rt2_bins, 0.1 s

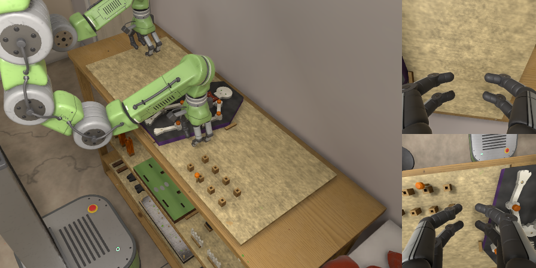R 436 -299 86, 1 1 -100, 9 100 1, 22, tips 18 -19 147, 18 19 147, -18 19 146, -18 -19 147. L 541 176 102, 1 0 -100, -14 99 0, 50, tips 18 33 132, 18 -33 132, -18 -33 132, -18 33 132. Base. Camera -20 -911 893, 42 55 -72, 80 -60 2

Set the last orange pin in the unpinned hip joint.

0 119 111 127 128 128 140 208 128 128 128 128 128 128 128 128 128 128 128 128 128 128 128 128 128 128 154 128 128 128 128 128 128 128 128 128 128 128 128 128 128 128
